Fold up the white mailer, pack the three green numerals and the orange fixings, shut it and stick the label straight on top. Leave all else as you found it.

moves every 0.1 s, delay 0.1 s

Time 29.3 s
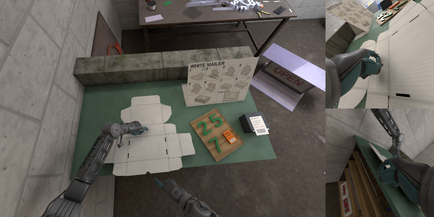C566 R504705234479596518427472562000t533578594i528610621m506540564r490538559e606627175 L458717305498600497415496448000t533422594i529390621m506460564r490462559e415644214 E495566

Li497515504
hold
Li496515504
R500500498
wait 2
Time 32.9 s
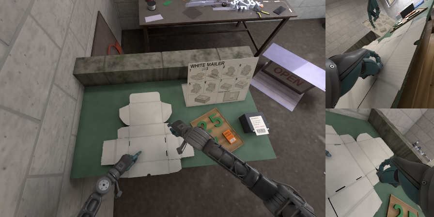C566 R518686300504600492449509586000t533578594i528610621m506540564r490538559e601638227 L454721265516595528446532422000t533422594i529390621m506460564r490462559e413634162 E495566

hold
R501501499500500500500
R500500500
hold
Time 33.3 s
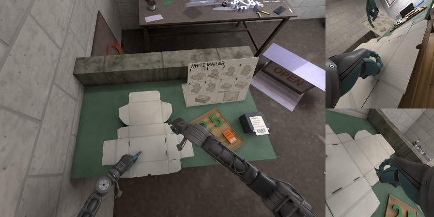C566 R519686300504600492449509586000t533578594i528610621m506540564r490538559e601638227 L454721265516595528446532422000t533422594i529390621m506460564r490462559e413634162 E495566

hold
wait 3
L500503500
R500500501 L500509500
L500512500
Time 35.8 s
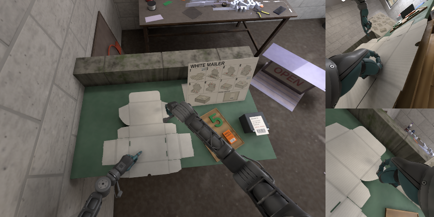C566 R510691330504598482477518596000t533578594i528610621m506540564r490538559e574639251 L454723265518594530447535423000t533422594i529387620m506460564r490462559e415635162 E495566

R490512543498512499500e468481535 Li499515505
R495519521500506499500e480490516 Li499516504
R500526503
R502528498 Lt499501502i498516504
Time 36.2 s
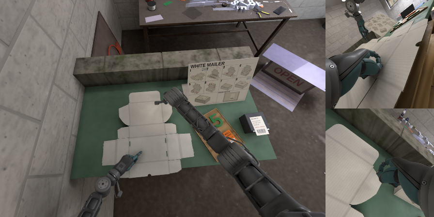C566 R506697344502598479491521597000t533578594i528610621m506540564r490538559e564634260 L454723265518594530447535423000t533423595i529389621m506460564r490462559e416635162 E495566

R501521496
R500510492 Li498516505
R501501489 L498508495t500501501
R501498488 Li498517505
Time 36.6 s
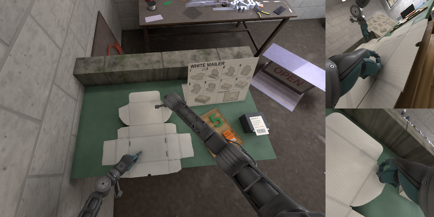C566 R506704342502598480491521597000t533578594i528610621m506540564r490538559e564635258 L454723265518594530447535423000t532423596i529389620m506460564r490462559e415635162 E495566

R501496489 Lt500500501
R500492492 Li498517505
R501488493i500498501 Lt501500500
R501484493499500500500i501498501 Lt500500499i498518505
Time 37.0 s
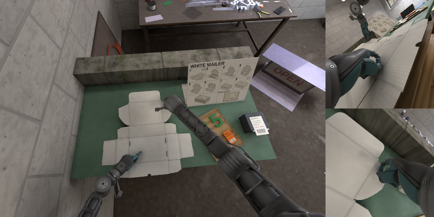C566 R506701339502598480491520598000t533578594i528611620m506540564r490538559e567637255 L454723265518594530447535423000t532423596i529389621m506460564r490462559e415635162 E495566

R500483491
R500483490i500498502 Lt500499499
R500484489 L497509495
R501484488i500496502
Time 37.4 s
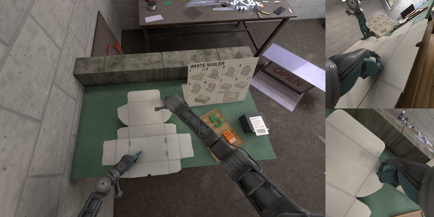C566 R507694336502598480491521597000t533578594i529613621m506540564r490538559e570637253 L454723265518594530447535423000t533422595i529389621m506460564r490462559e415635162 E495566

R502481485500496500500i501497501 Li498518505
R505477480501490500500 Li498518505
R508475476502486501500i501497501e524504486
R509475474502484501500 Li498518505
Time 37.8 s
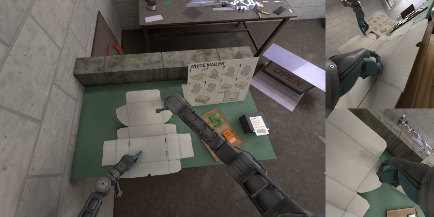C566 R508686331503598481485519597000t533578594i529613620m506540564r490538559e575638251 L454723265518594530447535423000t533422595i529390621m506460564r490462559e415635162 E495566

R509477472501483501500i501495502 Li498518505
R510479470501483500500i501494502
R510482468501484501500i501494502
R509485467501484501500i501494502
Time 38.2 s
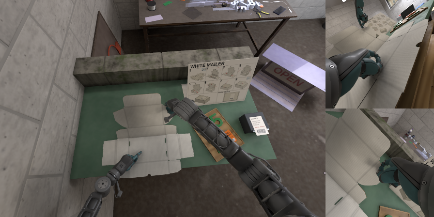C566 R513675319506599487461514591000t533578594i529612621m506540564r490538559e590638244 L454723265518593531447536423000t533422595i529390622m506460564r490462559e415635162 E495566

R509489467501484501500i501493502
R509491466501483501500
R510494465501483501500
R510497465501483501500
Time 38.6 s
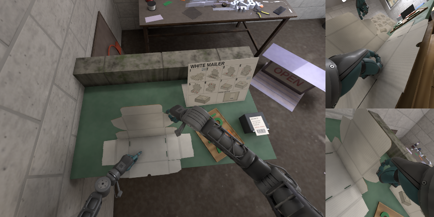C566 R517669306506599492441510580000t533578594i529607622m506540564r490538559e602635237 L454723265518593530447535423000t533422595i529390621m506460564r490462559e415635162 E495566

R509500467501484502500i500497501
R509502468501484502500
R508504468501484502500i500498501
R508507469501484502500i500499500
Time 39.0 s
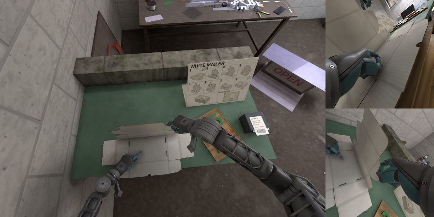C566 R520669293505600496424506565000t533578594i529606622m506540564r490538559e613630230 L454723265518593530447535423000t533422595i529390621m506460564r490462559e415635162 E495566

R507510471501484503500i499500500
R507512472501484503500i500501500 Li497518504
R506514473500485503500
R506517474500485502500i501500500
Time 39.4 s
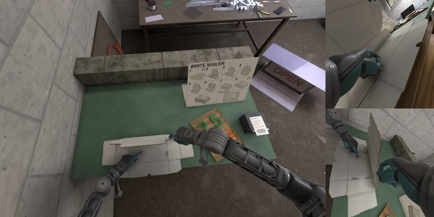C566 R523673282502600499411502546000t533578594i528608622m506540564r490538559e622623225 L454723265518593530447535423000t533422595i529390621m506460564r490462559e415635162 E495566

R499522482500485502500i501500500 Li498518504
R488528494500486501500
R478531507500490501500i500501500
R474530515500495500500
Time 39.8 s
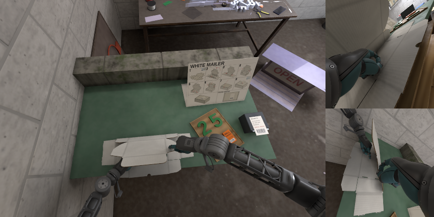C566 R521683277500600500404500528000t533578594i529609622m506540564r490538559e620625227 L454723265518593531447535423000t533422595i528391621m506460564r490462559e415635162 E495566

R478530519
R485531522
R492534525i501500500 Li498518505
R496536527
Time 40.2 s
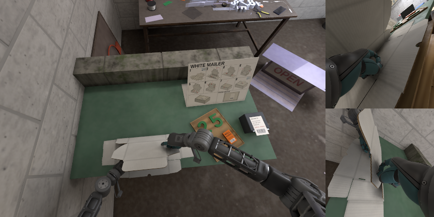C566 R513694284500600500403500525000t533578594i528610622m506540564r490538559e611631231 L454723265518594530447535423000t533422595i529390621m506460564r490462559e415635162 E495566

R498531520i501500500
R500519507
R501509497i501499500
R501505494
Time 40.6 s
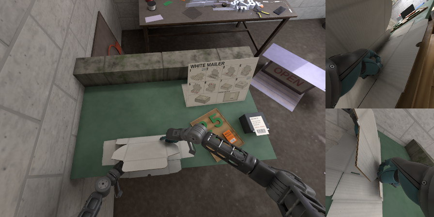C566 R512705292500600500403500525000t533578594i529612621m506540564r490538559e605634235 L454723265518594530447535423000t533422595i529390621m506460564r490462559e415635162 E495566

R500501497i500497500
R500496502i500496501 Li498519505
R501492507
R504489510
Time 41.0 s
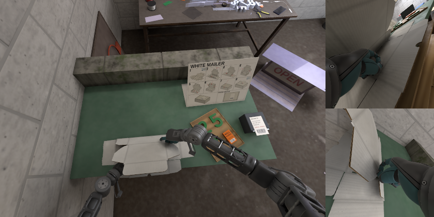C566 R512705293500600500403500525000t533578594i529611620m506540564r490538559e605634236 L454723265518594530447535423000t533422595i529390621m506460564r490462559e415635162 E495566

R510489512 Li498519505
R515491515i500500501
R525494519i500501500
R536498520
